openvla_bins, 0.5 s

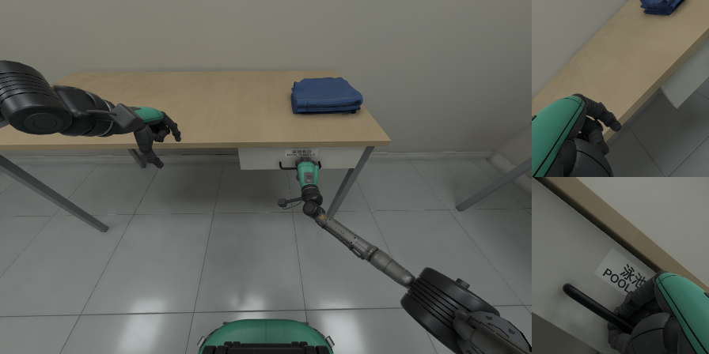R 134 -44 730, -3 -28 96, -1 -96 -28, 0, tips 14 42 123, 21 52 124, 5 50 123, -12 57 121, -28 58 109. L -234 -67 424, 3 55 83, -23 82 -53, 47, tips 15 -5 125, 15 -89 126, 6 -44 74, -10 -40 66, -21 -39 59. Base. Head 0 35. Camera 1197, 0 -66 -75

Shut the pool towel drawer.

128 132 125 128 128 128 55 128 124 128 128 134 128 128 141 129 128 132 128 128 133 128 128 128 128 128 128 128 123 128 128 128 128 128 128 128 128 128 128 128 128 128 128 128 128 128 128 128 128
